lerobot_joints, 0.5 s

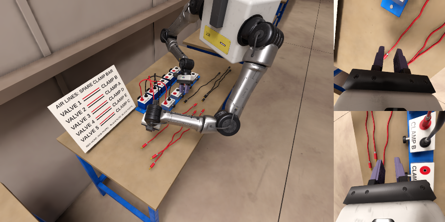R joints 14 48 -86 134 -6 -54 -115, 198 -77 112, 35 53 -78, 55 -79 -28, 26. L joints 28 19 -36 87 52 -89 82, 505 109 120, -5 -39 -92, -75 63 -22, 26. Torso joints 552. Base. Camera 716 713 885, -31 -63 -71, -90 44 1
{"right_j1.pos": 13.9, "right_j2.pos": 47.7, "right_j3.pos": -86.1, "right_j4.pos": 133.9, "right_j5.pos": -6.0, "right_j6.pos": -54.2, "right_j7.pos": -115.3, "right_grip.pos": 28, "left_j1.pos": 28.0, "left_j2.pos": 19.1, "left_j3.pos": -36.0, "left_j4.pos": 86.6, "left_j5.pos": 51.9, "left_j6.pos": -88.9, "left_j7.pos": 82.0, "left_grip.pos": 28, "t1.pos": 551.7, "forward.pos": 0.0, "left.pos": 0.0, "turn_left.pos": 0.0}

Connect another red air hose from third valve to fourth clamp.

{"right_j1.pos": 20.3, "right_j2.pos": 27.1, "right_j3.pos": -89.5, "right_j4.pos": 127.0, "right_j5.pos": 15.3, "right_j6.pos": -82.3, "right_j7.pos": -119.6, "right_grip.pos": 28, "left_j1.pos": 32.2, "left_j2.pos": 23.5, "left_j3.pos": -43.3, "left_j4.pos": 83.8, "left_j5.pos": 44.9, "left_j6.pos": -89.2, "left_j7.pos": 69.2, "left_grip.pos": 28, "t1.pos": 551.7, "forward.pos": -0.1, "left.pos": -0.1, "turn_left.pos": 0.0}
